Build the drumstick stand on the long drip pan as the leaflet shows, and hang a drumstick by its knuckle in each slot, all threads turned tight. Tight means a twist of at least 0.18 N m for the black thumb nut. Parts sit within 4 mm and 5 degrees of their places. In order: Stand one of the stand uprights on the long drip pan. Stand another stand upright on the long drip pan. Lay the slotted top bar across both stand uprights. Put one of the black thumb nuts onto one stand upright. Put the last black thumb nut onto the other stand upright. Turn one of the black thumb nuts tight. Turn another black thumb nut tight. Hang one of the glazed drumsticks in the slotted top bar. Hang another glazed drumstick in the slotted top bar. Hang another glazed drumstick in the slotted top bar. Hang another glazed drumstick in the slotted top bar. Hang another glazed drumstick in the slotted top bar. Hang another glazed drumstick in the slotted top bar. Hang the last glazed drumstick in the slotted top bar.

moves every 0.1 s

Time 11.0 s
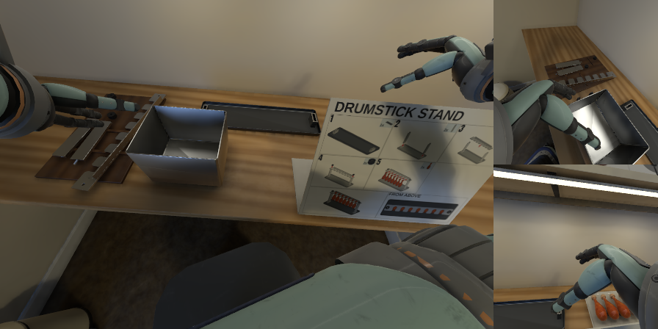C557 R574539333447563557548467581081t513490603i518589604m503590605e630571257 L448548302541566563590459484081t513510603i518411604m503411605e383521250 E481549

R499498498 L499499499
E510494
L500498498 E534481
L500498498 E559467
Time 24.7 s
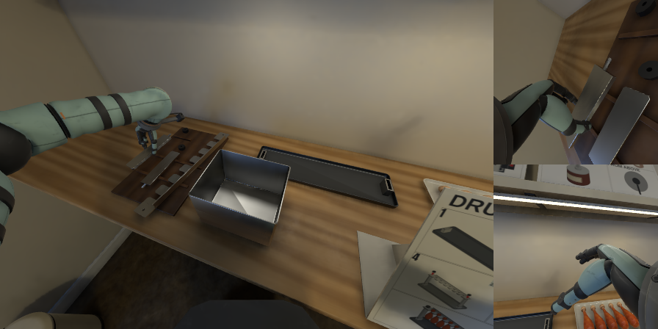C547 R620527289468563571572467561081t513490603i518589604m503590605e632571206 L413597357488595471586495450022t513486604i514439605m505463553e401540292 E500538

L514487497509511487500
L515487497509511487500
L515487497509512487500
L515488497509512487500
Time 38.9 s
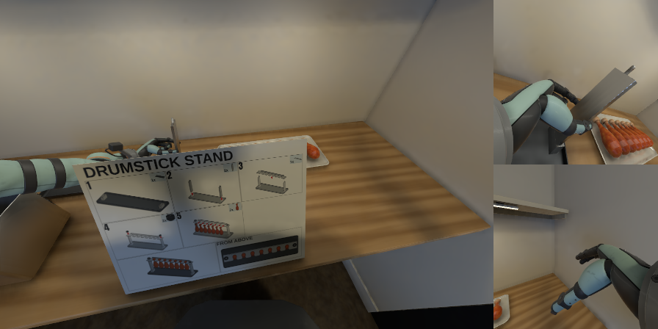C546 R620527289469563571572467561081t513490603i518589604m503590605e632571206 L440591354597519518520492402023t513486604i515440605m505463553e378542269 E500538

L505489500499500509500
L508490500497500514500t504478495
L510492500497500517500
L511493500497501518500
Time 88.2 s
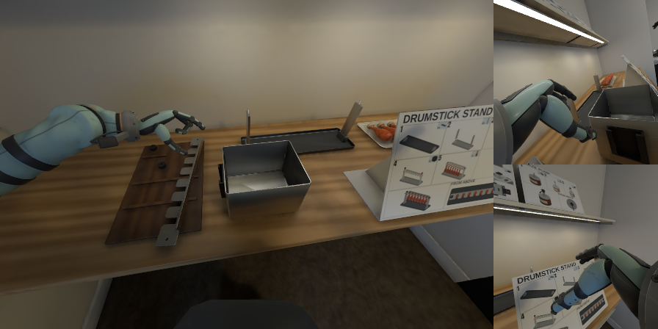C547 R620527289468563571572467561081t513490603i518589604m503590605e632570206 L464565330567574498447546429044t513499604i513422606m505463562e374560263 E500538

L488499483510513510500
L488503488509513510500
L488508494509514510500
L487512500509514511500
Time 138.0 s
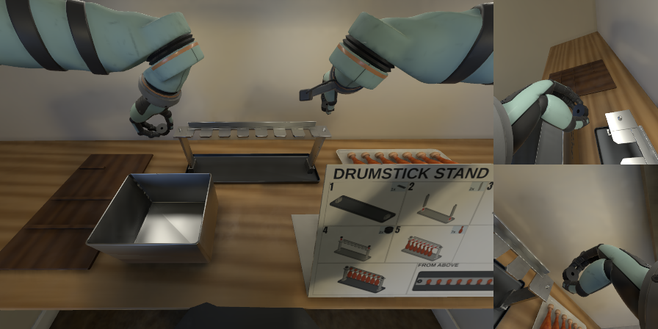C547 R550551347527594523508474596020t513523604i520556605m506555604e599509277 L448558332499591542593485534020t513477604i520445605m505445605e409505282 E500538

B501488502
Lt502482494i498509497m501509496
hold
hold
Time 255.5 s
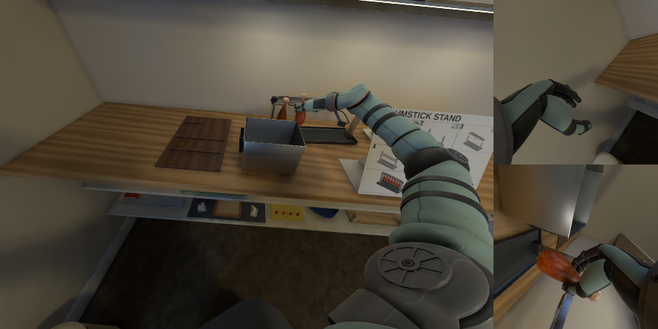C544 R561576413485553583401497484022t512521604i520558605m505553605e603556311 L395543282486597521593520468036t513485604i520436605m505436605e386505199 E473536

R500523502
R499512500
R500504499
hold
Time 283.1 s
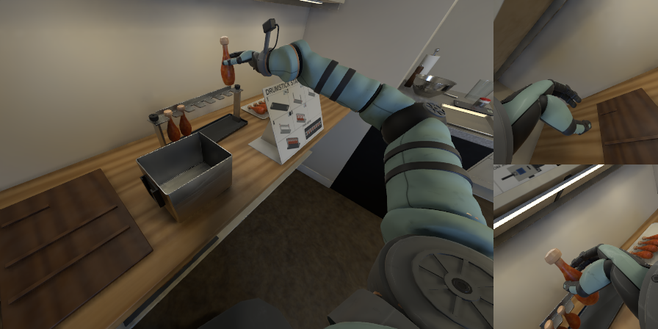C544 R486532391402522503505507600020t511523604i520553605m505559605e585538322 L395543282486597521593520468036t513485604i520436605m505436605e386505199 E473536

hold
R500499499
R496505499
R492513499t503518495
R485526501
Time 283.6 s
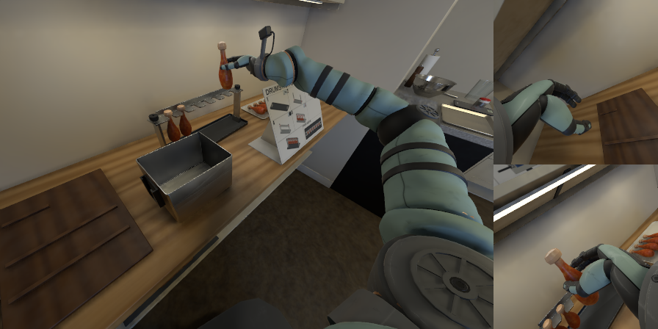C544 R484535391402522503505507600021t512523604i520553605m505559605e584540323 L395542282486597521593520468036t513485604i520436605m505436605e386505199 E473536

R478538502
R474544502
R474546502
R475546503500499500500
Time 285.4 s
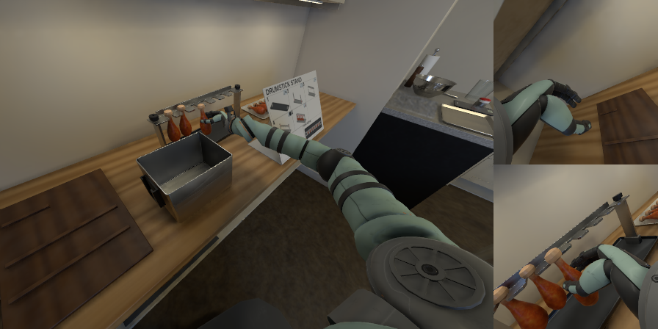C544 R462583396402521503504505600021t512523604i520553605m505559605e563574327 L395542282486597521593520468036t513485604i520436605m505436605e386505199 E473536

R484498510502503503500
R483500512
R484501511500501501500
R487501508
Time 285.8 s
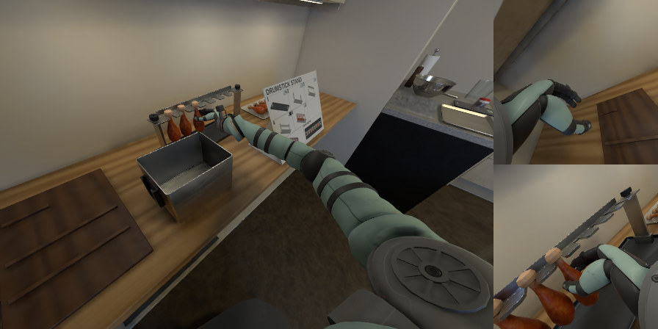C544 R455584401402517506507504600021t512523604i520553605m505559605e552575327 L395543282486597521593520468036t513485604i520436605m505436605e387505199 E473536

R493501504
R499501501t502514496i499494498m500493498
Rt500505499i500498500m500498500
Rt499500500i500501500m500501500
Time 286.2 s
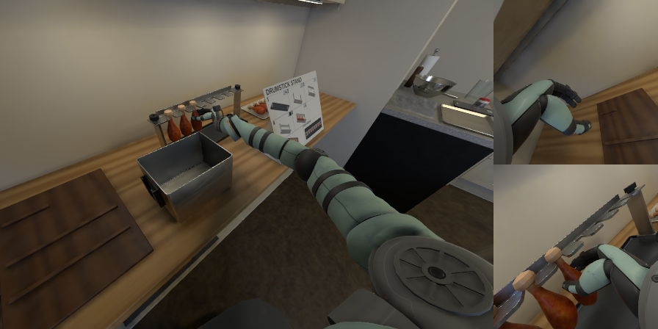C544 R453585403402517506507504600022t513522604i520554605m505559605e549574327 L395543282486597521593520468036t513485604i520436605m505436605e386505199 E473536

Rt499499500i500501500m500501500
Rt500498500i500502500m500501500
Rt500498500i500502500m500502500
Rt500495500i500506500m499504500
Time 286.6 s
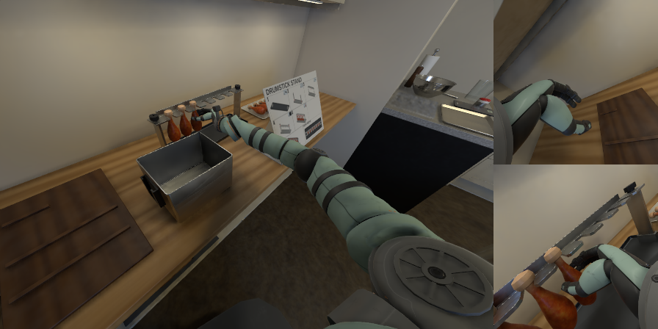C544 R453585403402517506507504600027t513520605i521556605m505562606e549574327 L395543282487597521593520468036t513485604i520436605m505436605e387505199 E473536

Rt499495500m500505499
Rt500497500i499505500
Rm501501500
Rm500498500
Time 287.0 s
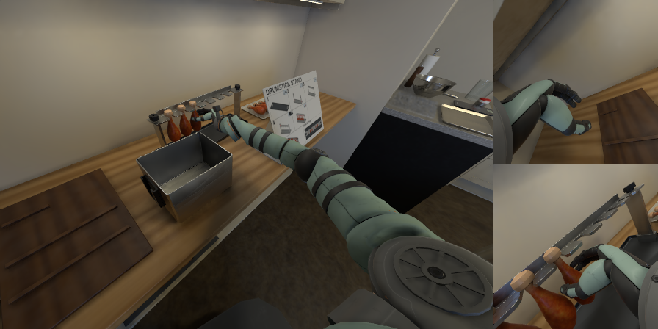C544 R453585403402517506507504600036t513516605i520562605m505566605e549574327 L395543282487597521593520468036t513485604i520436605m505436605e386505199 E473536

Rm500496500
Rm500497500
hold
hold
R507496497
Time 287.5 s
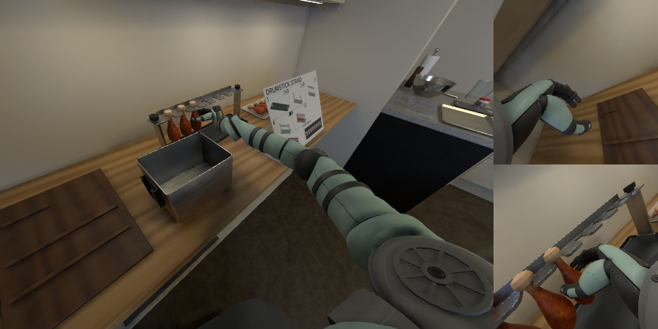C544 R453585403402517506507504600035t513516605i520563605m505563605e549574327 L395543282487597521593520468036t513485604i520436605m505436605e386505199 E473536

R515493496
R525489493
R535485489t500498500i500502500m500502500
R540483480
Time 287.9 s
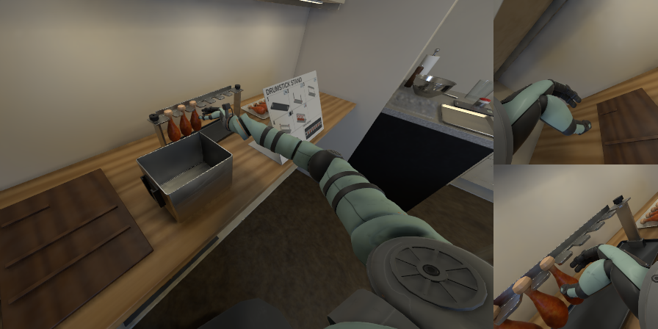C544 R461582401402518507508504600034t513516605i520563605m505563605e561574327 L395543282487597521593520468036t513485604i520436605m505436605e387505199 E473536

R542482472
R543481469
R543481468
R543482468
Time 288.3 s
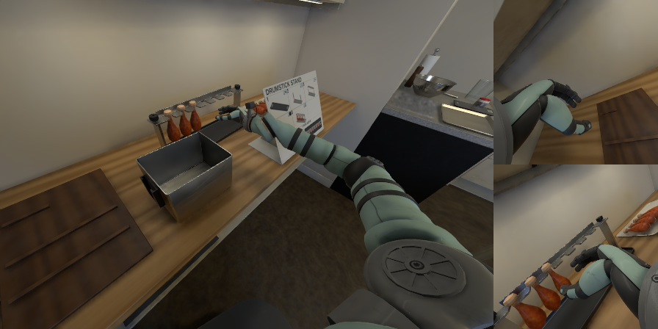C544 R482573388402518508508504600038t513514605i520564605m505565605e583573321 L395542282487597521593520468036t513485604i520436605m505436605e386505199 E473536

R542482468
R542481468
R543481467
R543481467e541479466
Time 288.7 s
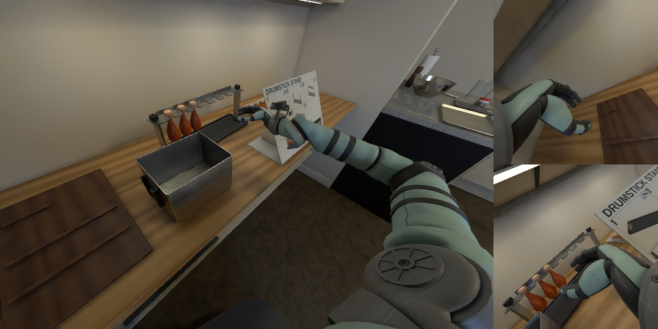C544 R501566375402518507508504600038t513514605i520564605m505565605e604565309 L395543282487597521593520468036t513485604i520436605m505436605e386505199 E473536

R542482468
R537484472
R529486477
R518490484
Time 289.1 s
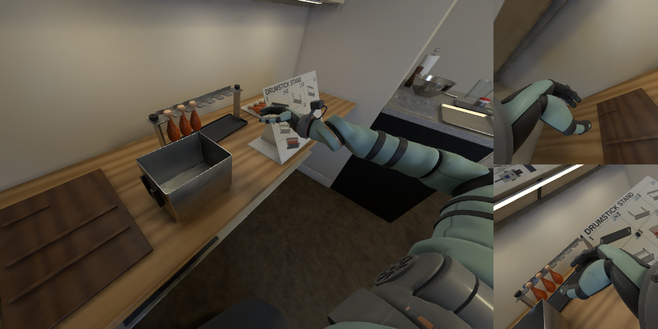C544 R517560364402518507508504600038t513514605i520564605m505565605e617554294 L395542282487597521593520468036t513485604i520436605m505436605e386505200 E473536

R508495491
R503497497
hold
hold
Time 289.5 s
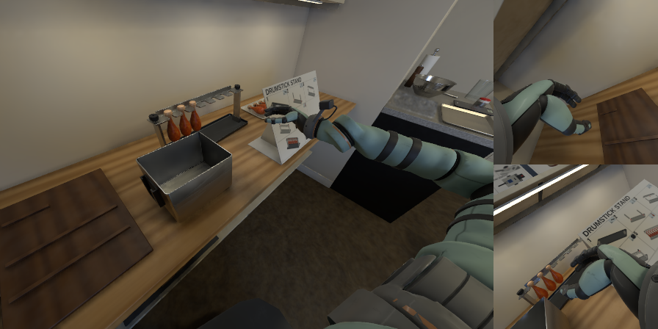C544 R519559362402517506507504600038t513514605i520564605m505565605e619552291 L395543282486597521593520468036t513485604i520436605m505436605e386505200 E473536

R501498498
hold
R500497498 L500498498
R500493498501500500500e500500500 L500493498e499497501
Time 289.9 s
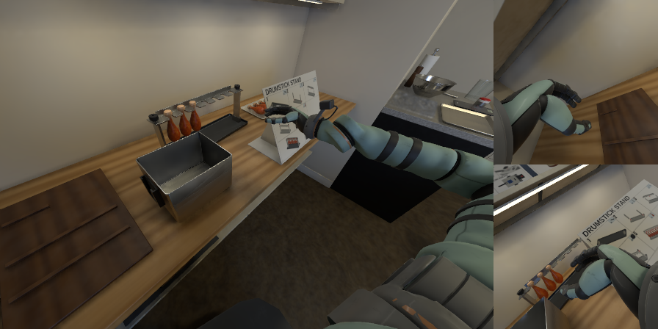C544 R519558362402517506507504600038t513514605i520564605m505565605e619552291 L395542282486597521593520468036t513485604i520436605m505436605e386505200 E473536

R501485497e500498500 L500486497e499491500
R502478497e500493499 L501479497501500500500e500483499
R501473497e499487500 L501474497e502479499
R501470498e499483501 L500471497e502479500
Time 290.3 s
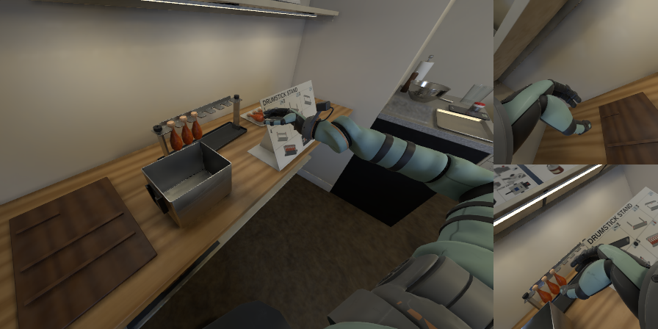C542 R517558365402517506507503600038t513514605i520564605m505565605e617557295 L393542285486597522593520468036t513485604i520436605m505436605e384507202 E473536

R500473499e498484501 L499474499e502479501
R499477499e498485501 L499478500e502478501
R500478500e498485500 L499478500e502479501
R500479500e498486500 L500479500e502479500
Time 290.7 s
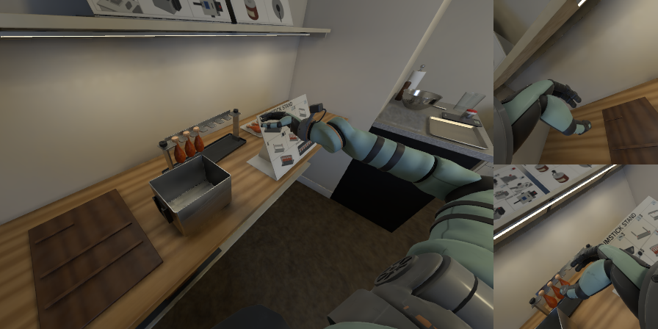C540 R515558370402517506507503600038t513514605i520564605m505565605e614561300 L391543290486597522593520468036t513485604i520436605m505436605e383508206 E473536

R500481499e498487500 L500480499e502480501
R500483499e498489500 L499483499e501482501
R500488499e497494500 L499488499500500500500e500485502
R499495499e498500500 L499496500499500500500e499494503
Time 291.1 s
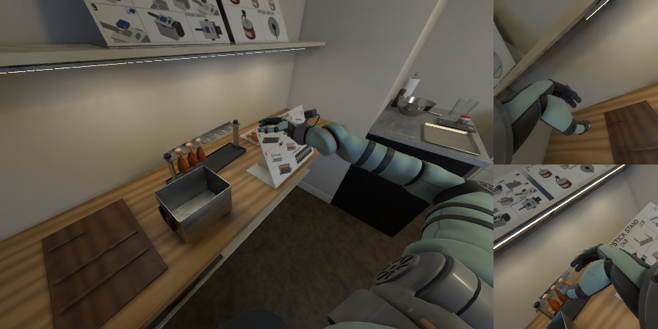C538 R513562374402517506507504600038t513514605i520564605m505565605e612566303 L389546294486597522593520469036t513485604i520436605m505436605e382510210 E473536

R499499499e499501501
Re499502501
hold
R500497498500500500500
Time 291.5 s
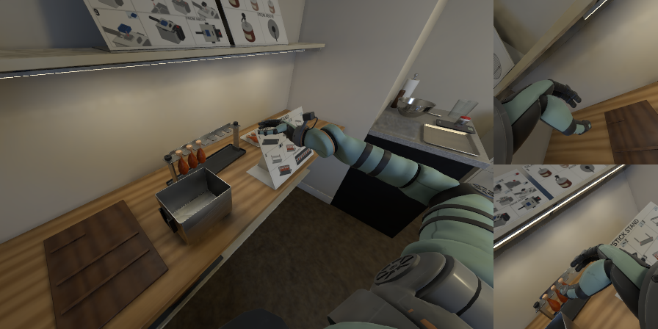C538 R513563374402517506507504600038t513514605i520564605m505565605e611567303 L388547294486597521593520468036t513485604i520436605m505436605e381511210 E473536

hold
B501496503
B502490509
B503483514
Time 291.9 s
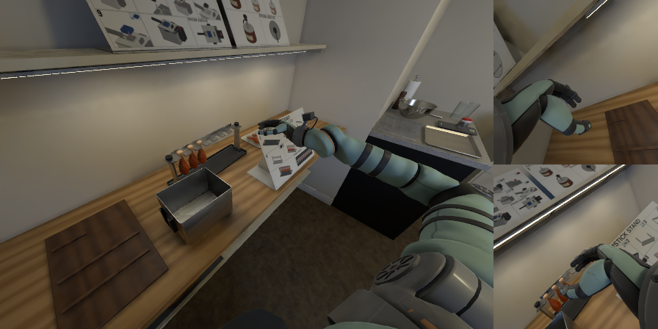C538 R513562374402518506507504600038t513514605i520564605m505565605e612567304 L388547294487597521593520468036t513485604i520436605m505436605e382511212 E473536

B504476519
B505469525
R505499501 B507463530
B508458535
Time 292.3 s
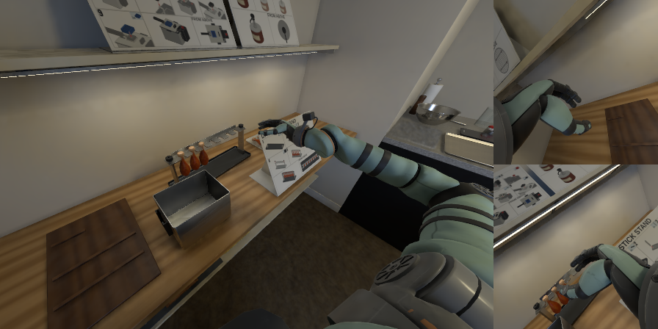C538 R513563374402518506507504600038t513514605i520564605m505565605e613567307 L389547294487597521593520468036t513485604i520436605m505436605e384511211 E473536

B509453539
B510448543
B512443547
B513439550
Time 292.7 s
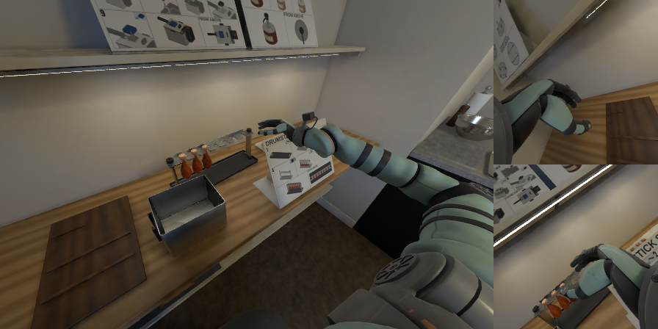C538 R513562374402518506507504600038t513514605i520564605m505565605e613567308 L388547295487597521593520468036t513485604i520436605m505436605e385511211 E473536

B513436552
B513434554
L501498499 B514432556
B515431557
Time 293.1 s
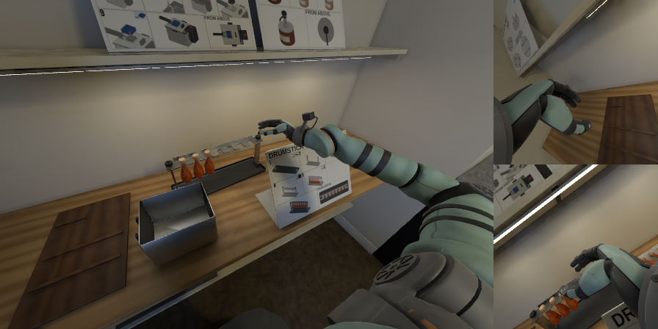C538 R513563374402517506507504600038t513514605i520564605m505565605e611567304 L388546294486597521593520468036t513485604i520436605m505436605e381511211 E473536

B515430557
B515430557
B515431557
B514433555
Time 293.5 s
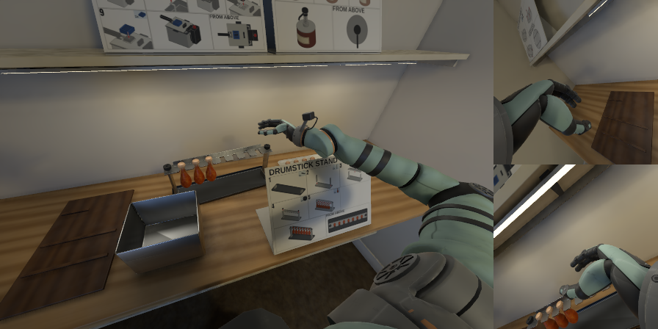C538 R513563374402517506507504600038t513514605i520564605m505565605e612567308 L388546294486597521593520468036t513485604i520436605m505436605e384511211 E473536

B514435553
B513438551
B512442549
B511446545
